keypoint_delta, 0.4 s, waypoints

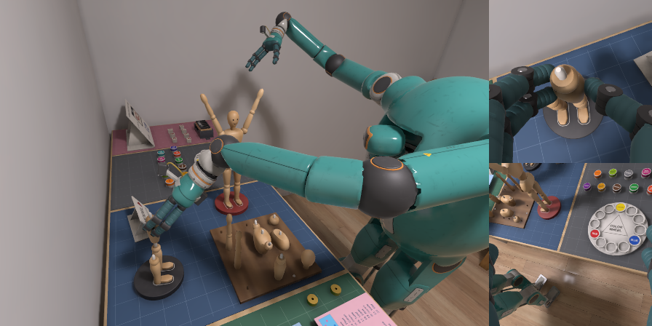R 78 165 1129, -40 67 -63, -65 28 71, 126, tips 0 -75 146, 12 74 147, -12 74 147. L -190 416 442, -68 71 -19, -7 20 98, 23, tips 0 20 146, 12 -20 147, -12 -19 147. Base. Camera 584, 2 49 87, 100 -4 0

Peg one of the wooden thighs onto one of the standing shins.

R500500500 L499514500501497485499502515t500497499i500501499m500503499 B500500500
